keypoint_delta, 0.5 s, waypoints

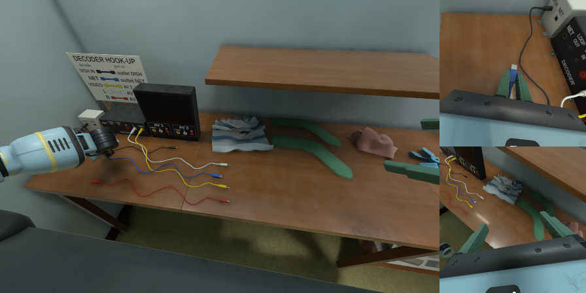R 352 197 189, -29 60 74, 75 -34 57, 110. L -523 502 435, -63 69 35, 48 0 88, 14. Base. Head 9 47. Camera 563, 0 73 68, 100 0 0

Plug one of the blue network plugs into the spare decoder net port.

R500500500 L487481501576500550573500592 B500500500
